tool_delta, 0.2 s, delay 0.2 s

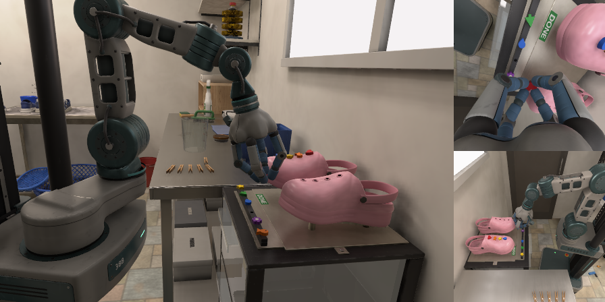R 96 244 661, 30 95 -2, 93 -30 -24, 12, tips 0 -14 157, 19 0 158, 0 16 157, -15 0 156. Base. Camera 366, 1 27 96, 100 -3 0

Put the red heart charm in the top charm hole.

R506572474493498417488t500508497i481500489m501486492r512500493 B500500500
